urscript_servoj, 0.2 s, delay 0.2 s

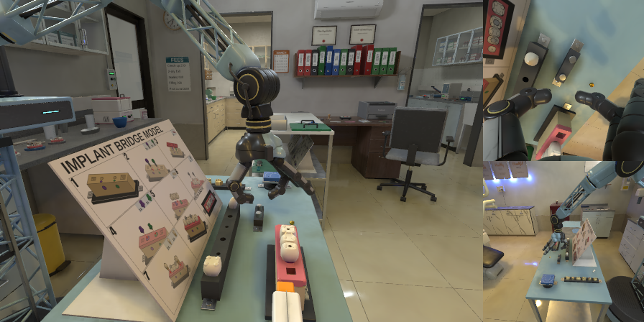R joints -29 59 -31 86 41 44 -51, 821 114 938, 4 1 -100, 85 53 4, 39, tips 0 -32 158, 30 124 157, 0 30 160, -30 124 157. Torso joints 650. Camera 916 -481 1224, -23 93 -29, 97 23 -1
servoj([-0.4987, 1.0376, -0.5480, 1.5007, 0.7081, 0.7617, -0.8912])
rq_move(190)
set_thumb([0.000, -0.032, 0.158])
set_index([0.030, 0.124, 0.157])
set_middle([0.000, 0.030, 0.160])
set_ring([-0.030, 0.124, 0.157])
set_torso([0.650])

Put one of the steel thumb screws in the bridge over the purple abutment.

servoj([-0.4784, 1.0632, -0.4902, 1.4713, 0.6378, 0.7598, -1.0984])
set_thumb([0.000, -0.033, 0.158])
set_index([0.030, 0.124, 0.158])
